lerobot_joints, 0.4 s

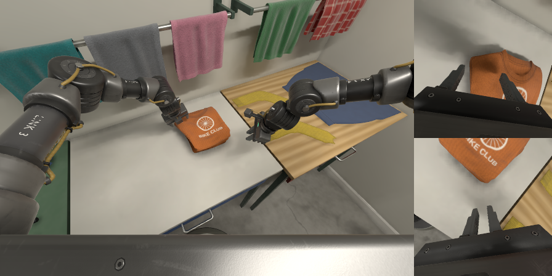R joints 95 35 -122 111 -41 -18 -103, 538 -183 998, 31 27 -91, 95 -19 26, 20. L joints 87 11 -124 69 -43 -12 1, 682 143 932, 41 -3 -91, 45 -87 23, 78. Torso joints 873. Base. Head 0 54. Camera 123 0 1559, 58 0 -81, 0 -100 0
{"right_j1.pos": 95.5, "right_j2.pos": 35.3, "right_j3.pos": -121.6, "right_j4.pos": 111.1, "right_j5.pos": -40.5, "right_j6.pos": -17.7, "right_j7.pos": -102.5, "right_grip.pos": 18, "left_j1.pos": 86.8, "left_j2.pos": 10.8, "left_j3.pos": -124.0, "left_j4.pos": 69.3, "left_j5.pos": -43.4, "left_j6.pos": -11.7, "left_j7.pos": 1.3, "left_grip.pos": 71, "t1.pos": 872.9, "forward.pos": 0.0, "left.pos": 0.0, "turn_left.pos": 0.0, "pan.pos": 0.0, "tilt.pos": 54.4}

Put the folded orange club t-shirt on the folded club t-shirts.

{"right_j1.pos": 95.5, "right_j2.pos": 35.3, "right_j3.pos": -121.6, "right_j4.pos": 111.1, "right_j5.pos": -40.5, "right_j6.pos": -17.7, "right_j7.pos": -102.5, "right_grip.pos": 18, "left_j1.pos": 84.3, "left_j2.pos": 10.0, "left_j3.pos": -124.6, "left_j4.pos": 66.4, "left_j5.pos": -41.6, "left_j6.pos": -11.8, "left_j7.pos": -0.1, "left_grip.pos": 71, "t1.pos": 872.9, "forward.pos": 0.0, "left.pos": 0.0, "turn_left.pos": 0.0, "pan.pos": 0.0, "tilt.pos": 54.4}
